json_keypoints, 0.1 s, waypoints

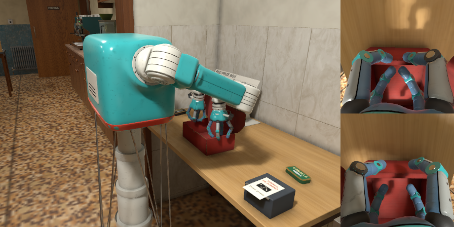R 418 -61 85, 0 -15 -99, -69 71 -11, 54, tips 0 -34 123, 34 0 123, 0 34 123, -34 0 123. L 422 165 85, -1 15 -99, 72 69 10, 20, tips 0 22 118, 19 0 118, 0 -12 116, -12 0 115. Base. Camera -288 -997 607, 41 85 -34, 90 -43 -1
{"right": {"points": [418.0, -43.0, 204.0, 443.9, -87.0, 89.3, 392.4, -34.3, 81.4], "thumb": [0.0, -33.7, 123.0], "index": [33.9, 0.0, 123.2], "middle": [0.0, 33.8, 123.0], "ring": [-33.8, 0.0, 123.0]}, "left": {"points": [422.7, 146.7, 203.4, 436.4, 179.1, 86.9, 407.4, 151.2, 82.8], "thumb": [0.0, 21.8, 118.5], "index": [19.3, 0.0, 117.6], "middle": [0.0, -12.1, 115.7], "ring": [-12.4, 0.0, 115.5]}, "base": [0.0, 0.0, 0.000]}

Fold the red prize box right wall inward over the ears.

{"right": {"points": [417.8, -43.1, 210.7, 443.8, -87.1, 95.9, 392.2, -34.2, 88.0], "thumb": [0.0, -32.9, 123.4], "index": [34.1, 0.0, 122.9], "middle": [0.0, 34.3, 122.8], "ring": [-33.7, 0.0, 123.3]}, "left": {"points": [423.9, 147.0, 209.4, 435.7, 177.4, 92.5, 410.0, 152.5, 89.0], "thumb": [0.0, 24.2, 120.5], "index": [21.2, 0.0, 118.7], "middle": [0.0, -22.4, 119.2], "ring": [-21.6, 0.0, 119.0]}, "base": [-0.5, 0.0, 0.000]}
